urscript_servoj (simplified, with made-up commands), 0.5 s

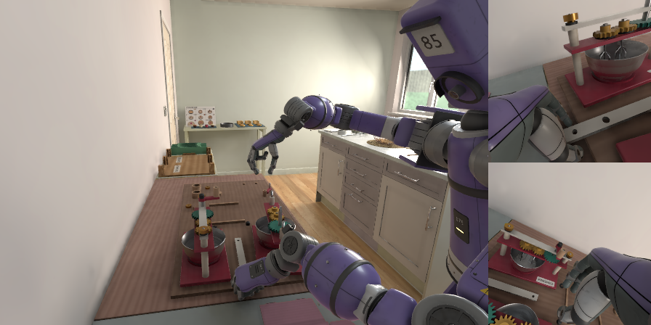R joints 118 58 -89 110 68 -74 55, 534 -219 274, 0 1 -100, 100 -1 0, 29, tips 15 25 124, 24 69 126, 7 69 125, -10 40 66. L joints 65 30 -67 93 23 -60 84, 563 40 19, 8 -37 -93, -98 -22 0, 21, tips 15 -22 125, 15 -72 125, 6 -44 74, -9 -40 66. Torso joints 487. Base. Camera 519 630 542, 9 -96 -28, -100 -9 0
right: servoj([2.0604, 1.0133, -1.5486, 1.9119, 1.1920, -1.2969, 0.9563])
right: rq_move(179)
right: set_thumb([0.015, 0.025, 0.124])
right: set_index([0.024, 0.069, 0.126])
right: set_middle([0.007, 0.069, 0.125])
right: set_ring([-0.010, 0.040, 0.066])
left: servoj([1.1387, 0.5204, -1.1641, 1.6168, 0.3934, -1.0434, 1.4615])
left: rq_move(199)
left: set_thumb([0.015, -0.022, 0.125])
left: set_index([0.015, -0.072, 0.125])
left: set_middle([0.006, -0.044, 0.074])
left: set_ring([-0.009, -0.040, 0.066])
set_torso([0.487])
set_base([0.000, 0.000, 0.0000])

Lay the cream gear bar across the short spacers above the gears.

right: rq_move(178)
left: rq_move(230)
left: set_thumb([0.015, -0.031, 0.125])
left: set_index([0.015, -0.064, 0.125])
set_base([0.000, 0.000, -0.0001])
